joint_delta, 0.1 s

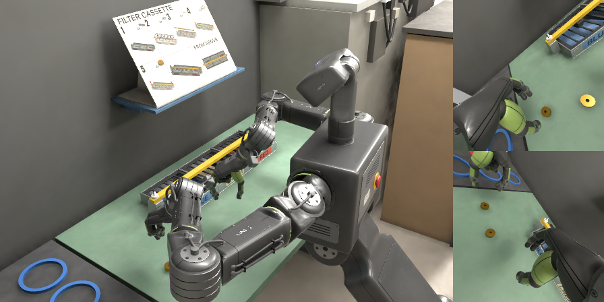R joints 88 18 -83 131 55 -93 85, 346 37 130, 0 0 -100, 91 41 1, 54, tips 15 12 125, 23 81 126, 6 82 125, -10 40 66, -22 39 59. L joints 123 79 -123 137 63 -63 58, 393 274 116, 0 0 -100, -99 11 0, 54, tips 15 -13 125, 24 -81 125, 6 -82 125, -10 -40 66, -22 -39 60. Torso joints 363. Base. Camera -279 1013 915, 47 -74 -48, -86 -51 -5

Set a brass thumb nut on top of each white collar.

R500499500499500500500499t500500500i500500500m500500500r500500500l500499500 L450498480488446549499497t500496500i500501500m500501500r500500500l500499500
